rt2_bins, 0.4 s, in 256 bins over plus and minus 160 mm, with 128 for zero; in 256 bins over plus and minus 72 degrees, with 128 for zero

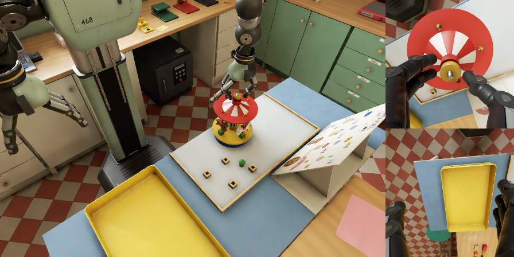R 425 -298 397, 0 0 -100, 0 100 0, 126, tips 0 -75 145, 23 74 147, 0 74 147, -23 74 147. L 495 275 232, 0 0 -100, 49 87 0, 37, tips 0 28 145, 23 -26 147, 0 -27 147, -23 -102 129. Base. Camera 913 -256 811, -52 40 -76, 62 78 -2

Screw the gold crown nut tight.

0 128 128 128 128 128 128 0 128 128 128 128 128 128 128 128 128 128 128 128 128 131 128 128 129 211 180 128 128 128 128 128 128 128 128 128 128 128 128 128 128 128
